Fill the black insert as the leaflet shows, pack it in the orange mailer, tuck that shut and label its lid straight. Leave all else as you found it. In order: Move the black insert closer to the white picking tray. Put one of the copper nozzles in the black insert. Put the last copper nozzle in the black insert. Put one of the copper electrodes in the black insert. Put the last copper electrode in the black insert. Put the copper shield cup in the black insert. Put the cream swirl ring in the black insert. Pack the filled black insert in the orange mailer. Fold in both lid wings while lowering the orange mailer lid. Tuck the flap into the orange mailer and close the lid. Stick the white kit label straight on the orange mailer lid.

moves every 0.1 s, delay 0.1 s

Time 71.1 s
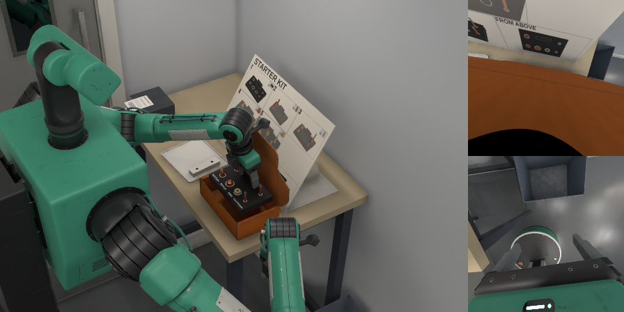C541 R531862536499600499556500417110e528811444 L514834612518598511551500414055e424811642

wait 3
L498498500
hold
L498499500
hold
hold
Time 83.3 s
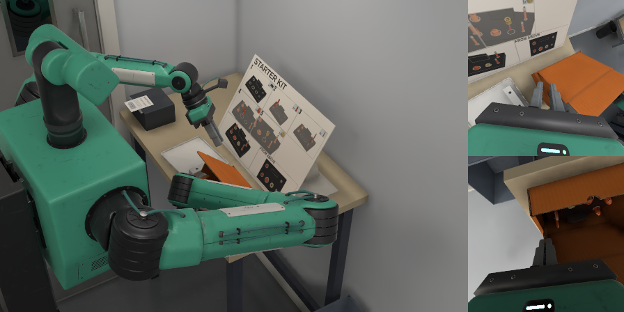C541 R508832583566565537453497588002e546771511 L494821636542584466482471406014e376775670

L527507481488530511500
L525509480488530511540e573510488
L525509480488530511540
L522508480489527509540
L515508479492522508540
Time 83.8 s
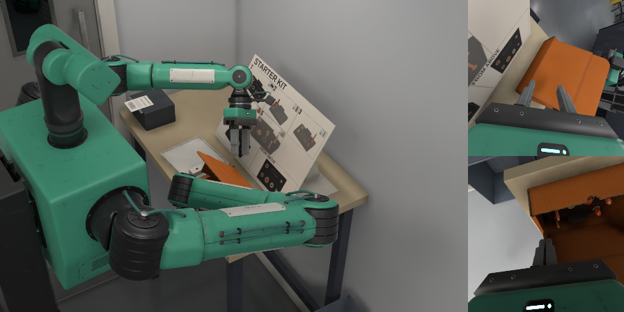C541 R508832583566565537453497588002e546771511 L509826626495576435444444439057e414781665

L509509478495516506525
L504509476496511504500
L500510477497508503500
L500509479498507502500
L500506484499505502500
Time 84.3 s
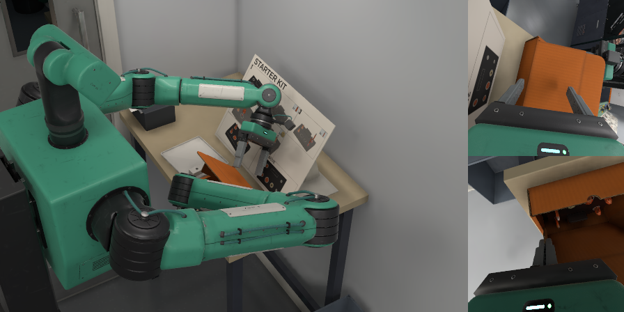C541 R508832583566565538453497588002e546771511 L512831614470567432437433461090e434785655

L500502491500502501500
hold
hold
hold
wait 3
L494500496
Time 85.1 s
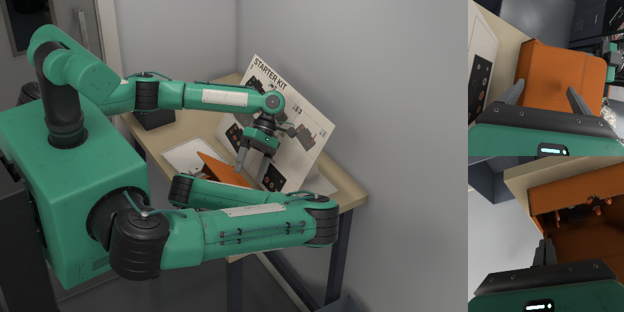C541 R508832583566565538453497588002e546771511 L512832611468566433437432463090e437787652

L490501493
L491502495
L496502497
L498502498
R500500499500500500512 L499501498
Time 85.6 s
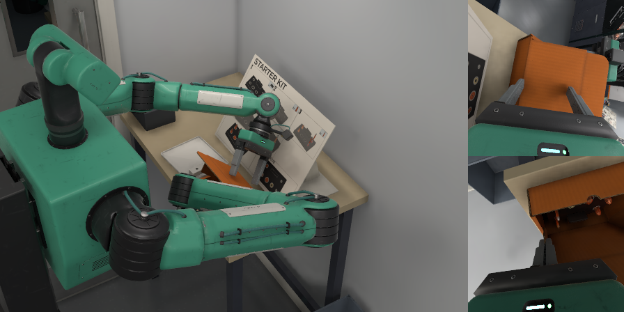C541 R508832583566565538453497588002e546771511 L509833610468566433437432463090e434788654

hold
hold
hold
R498498498 L499500499
R493492495e501488506 L499504499
R490486490e502477510 L499508499
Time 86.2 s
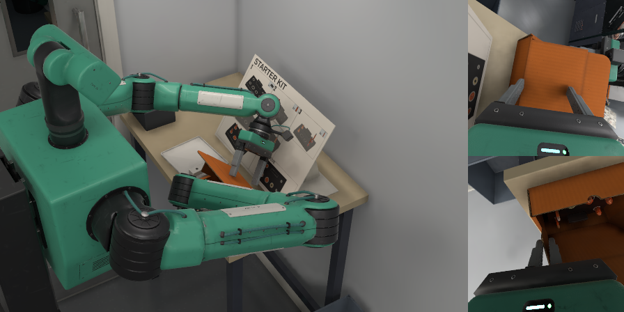C541 R508833583566565538453497588014e546771511 L509834609468566433437432463090e434788653

R496484479500500500500e506467503 L499510499
R502484470499499501500e509457496 L499509499
R495476475498499502500e503449506 L499508498
R483466486497499502500e495447518 Le503499499
R473465499496498502500e484450528
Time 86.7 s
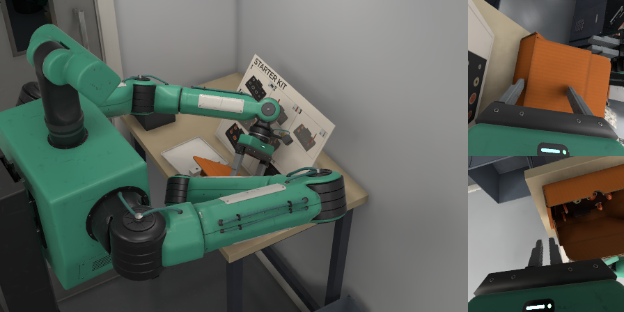C541 R506823572564566538452496588014e548752515 L509838609467566432437431464090e434790652

R469471511496498501500e482466530
R468483525e478485534
R471495535499500501526e471487538
R473500537e471490535
R475500535e474500529
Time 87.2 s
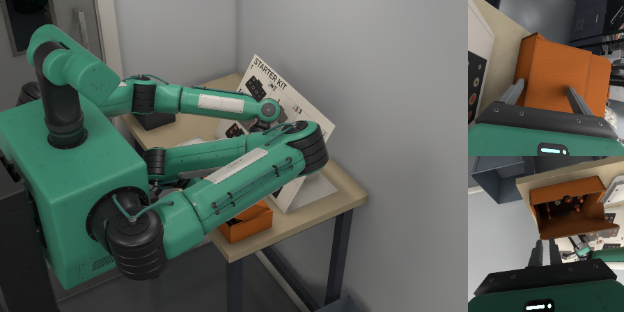C541 R490812581562570536450500587020e536735533 L509838609467566432437432463090e434789653

R480501527e482505520
R486500518
R493499507
R498499501
hold
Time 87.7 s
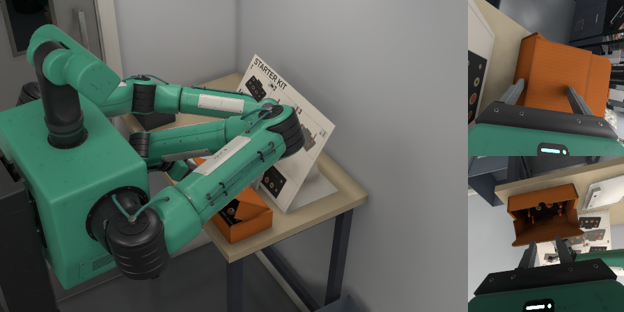C541 R481812594562570536450500587040e526736544 L509838610467566432437432463090e434789653

hold
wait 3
R505504501 L499502498
R509510504499500500500 L499504498
R510511505
R508508504
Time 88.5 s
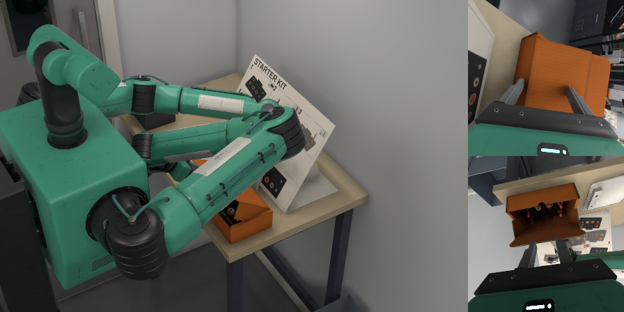C541 R483814596562570536450500586040e527737543 L509839609467566432437432464090e434789652

R507506503 L499501498
hold
hold
hold
R503508500
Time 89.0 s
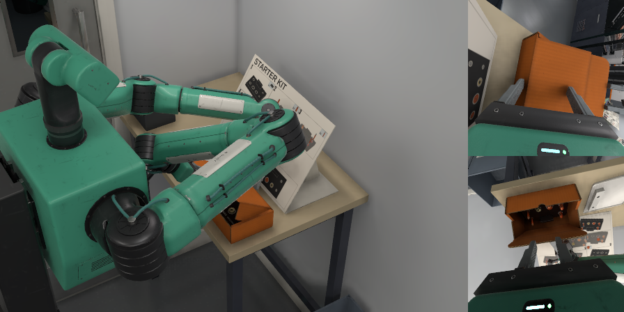C541 R484816596562570535450501586040e527738543 L510839610469567433436433463090e435789652

R501512499
R500515499
R501515499
R502514500
R502514500 L497501497499501502500
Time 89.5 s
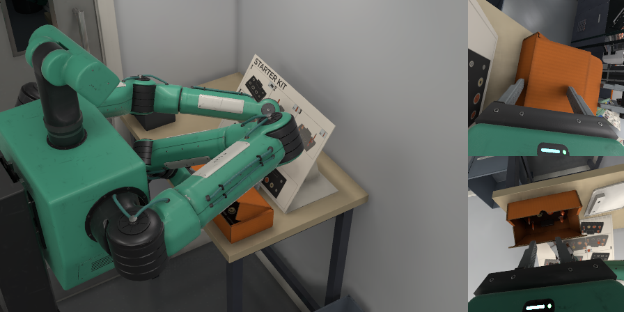C541 R482820595562570535450501586040e526741544 L510839610469568433436433462090e434789653

R502514500
R502514500
R503514500
R503514500e499505501
R505515501
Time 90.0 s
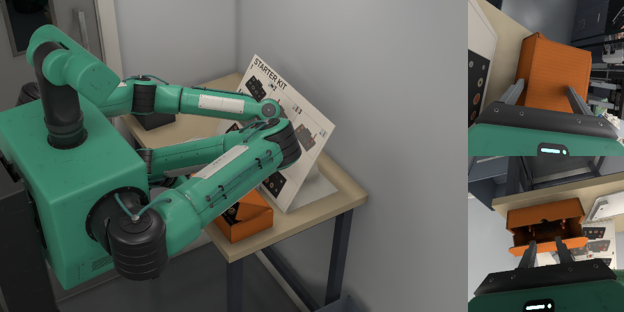C541 R482827595561571535450501586040e525746546 L510839610468567433436433463090e435789652

R508517503500500501500
R511516505498500505500 L497500497
R513512506496500508500
R514508507495500508500 L498500497
R512505506496500507500
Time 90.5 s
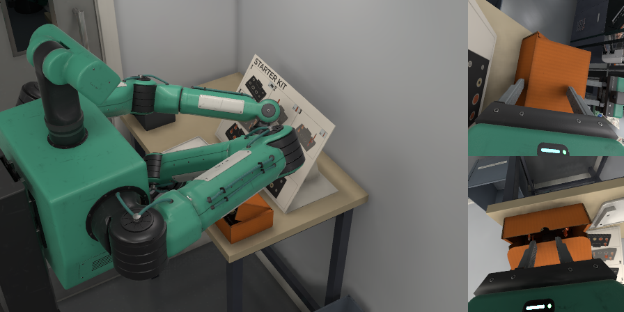C541 R486836597557575533450500586040e528750543 L509839610468567433436433463090e434789653

R507502503498500505500
hold
hold
hold
hold
hold
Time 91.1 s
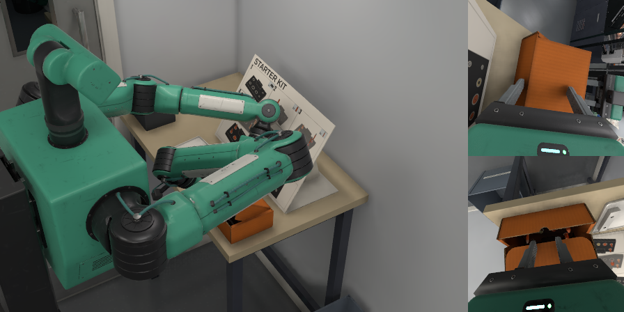C541 R489837599551581530449500586040e531750539 L509839610468567433436432463090e434789652

hold
R502502500498500504500 L499503498
R503504500495500508500 L499507498500500500500
R502506499494500509500 L499510498
R500507499494500510500e508502491 L499510498
R500506499495500509500 L499510498501499499500
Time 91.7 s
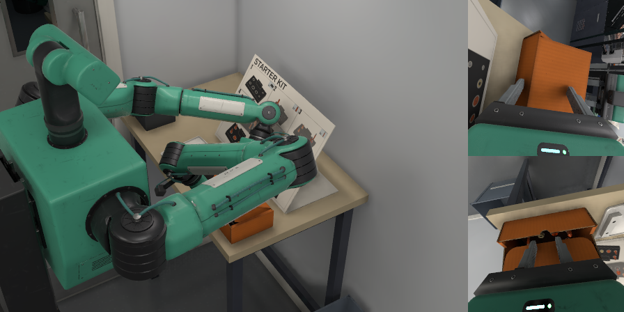C541 R489840599541588524449501586040e534751536 L510841610468567433436432464090e435790652

R499503499496500507500 L499509498501500498500
R499501498498500505500 L498508498502500497500
R499499498 L497508498503500497500
R492495494500500501500 L497506498503500496500
R486491489499500501500 L497505497504500494500
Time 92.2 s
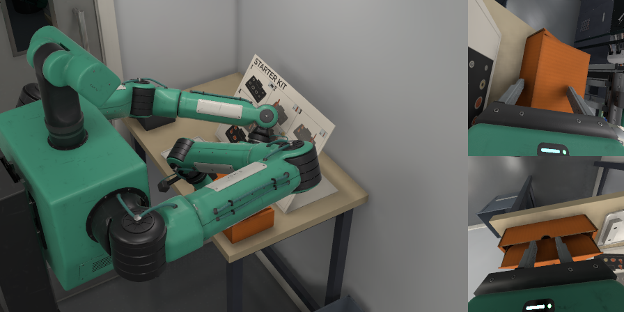C541 R488841598532593519449500586040e536752534 L510844610471570434433436461090e433792652

R489488482498500502500 L497504497505500492500e490497505
R497487475498500503500 L497502498506500491500
R512487467499500503500 L498502498507500489500
R526487461498500503472 L498503497507500488500
R533486459498500504500e528484451 L498502497506501489500e491501504
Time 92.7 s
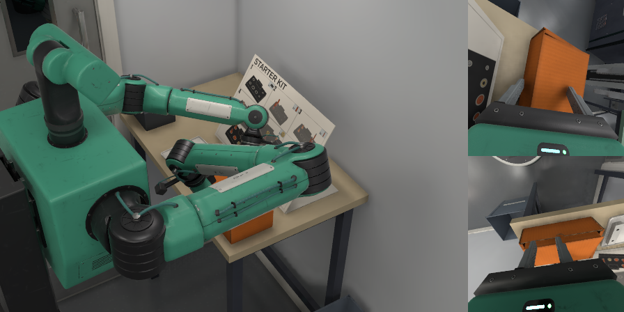C541 R489835586528595516449500586040e541748527 L509846609484580442424453456090e427791656

R533487459498500504500e526483447 L497502498506501490500
R533487459498500503500e523484444 L497503498505500491500
R532486459497500503500e519485443 L497503498504500493500e491500504
R532485460497500503500e515485441 L498503499503500496500
R533486459498501503500e511485438 L499504499
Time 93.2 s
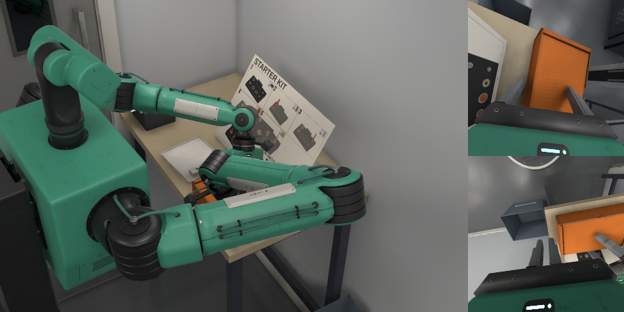C541 R507827563521597512449500586012e554739498 L508847609497586449417469453090e420791659

R533487459498501504500e506485437 L499505499
R533486459497500504500
R532487461497500503500
R530488463498500503500
R524490471
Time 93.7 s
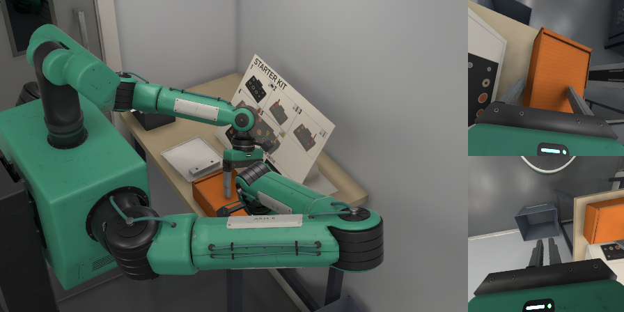C541 R525820541514599509449500586012e556732462 L508847609496586449418468453090e420790659

R516492480499500501500e493495473
R508496490 L499504499
R502498498499500500500
hold
hold
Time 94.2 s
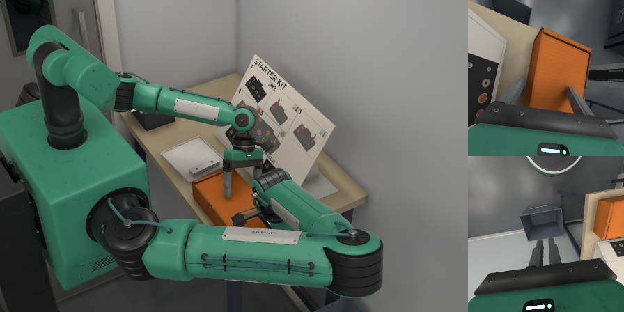C541 R531818534512599507449500586012e554731447 L508847609496586449418468453090e420791659

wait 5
R499500501
hold
hold
hold
L499494505
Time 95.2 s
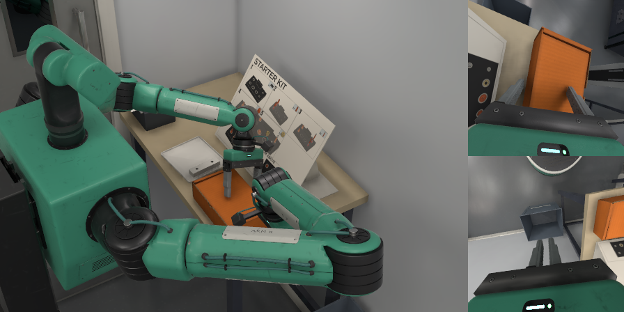C541 R531818534512599507449500586012e554731448 L508847609496586449418468453090e420791659

L498484511
L492478517503499497500
L482479521506499497500
L470484526509499497500
L461489529511498497460
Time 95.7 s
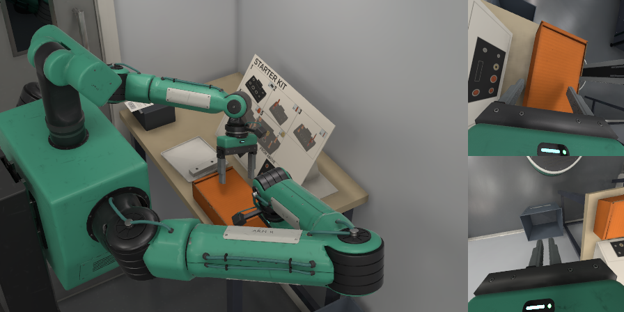C541 R532818534512599507449500586012e554731448 L503839617500589455417474450090e414786663

L456491530512498497500
L456491530512499497500e454479513
L457491530512499497500
L457491530512498496500
L456491530512498496500
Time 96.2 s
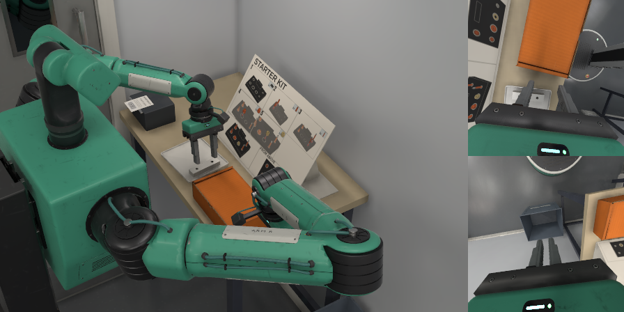C541 R531818534512599507449500586012e554731448 L480834635508597476418493444050e388776671

L456491530513498497500
L457491530513498497500
L457490530512498497500
L457490529512498497500
L457490529513498497500
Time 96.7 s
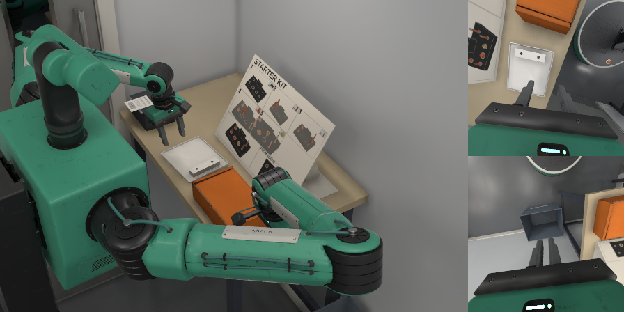C541 R531818534512599507449500586012e554731448 L456829652515599500420512441050e359763670

L456489530513499496500
L456489530512499496500
L457489529512498497500
L457489529513498497500
L457489530513498496500
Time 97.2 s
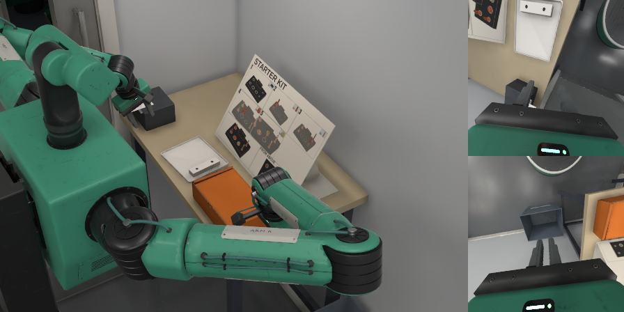C541 R531818534513599507449500586012e554731448 L433823669522595524424532444050e334745659

L457490531513498496500e470470471
L463497536516497496500e479480478
L473506541518497495500e490492489
L489517541518497495500e502509504
L503523537517497495500
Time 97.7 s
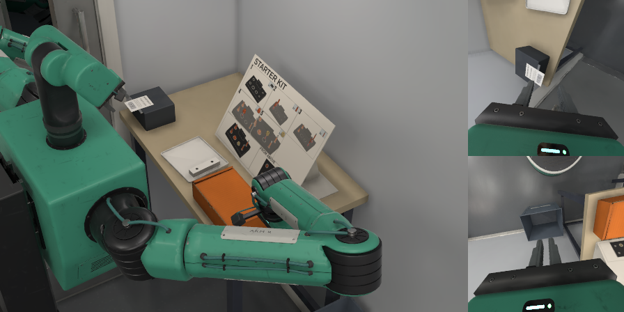C541 R531818534513599507449500586012e554731448 L414823690528581551430553453050e319730647

L509521527514498496500
L508514517510499497500
L504506507
hold
hold
